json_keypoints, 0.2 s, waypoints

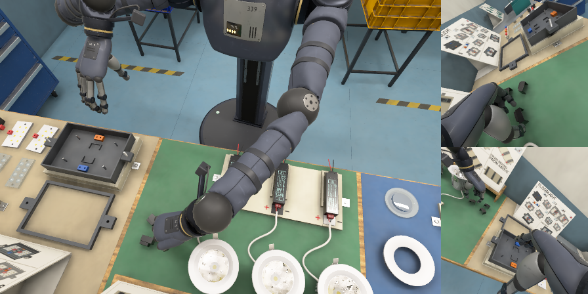R 473 -239 206, 0 0 -100, 100 0 0, 96, tips 15 -12 123, 21 106 124, 4 106 125, -13 107 122, -28 104 102. L 717 15 37, 0 0 -100, -38 92 0, 25, tips 15 -19 125, 15 -74 126, 6 -43 74, -10 -40 67, -21 -39 60. Camera 805 194 698, -46 -20 -86, -34 94 -4
{"right": {"points": [473.2, -239.3, 325.7, 415.2, -239.2, 205.7, 531.2, -239.3, 205.7], "thumb": [14.9, -12.0, 123.1], "index": [21.1, 105.6, 124.2], "middle": [3.9, 106.3, 125.3], "ring": [-12.6, 106.7, 121.6], "little": [-28.2, 104.3, 102.2]}, "left": {"points": [716.9, 14.9, 156.9, 708.0, 35.7, 37.0, 725.2, -5.5, 36.9], "thumb": [15.0, -19.0, 124.7], "index": [14.9, -74.0, 125.7], "middle": [6.3, -43.4, 74.4], "ring": [-9.9, -40.2, 66.5], "little": [-21.4, -39.1, 59.7]}}

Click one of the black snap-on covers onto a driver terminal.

{"right": {"points": [473.3, -239.2, 325.7, 415.3, -239.1, 205.7, 531.3, -239.3, 205.7]}, "left": {"points": [717.0, 13.7, 145.7, 708.4, 34.4, 25.8, 725.4, -6.4, 25.7], "thumb": [15.0, -19.1, 124.8], "index": [14.1, -74.3, 125.3], "middle": [5.5, -43.4, 74.5], "ring": [-10.0, -41.0, 66.3], "little": [-21.4, -39.4, 58.9]}}
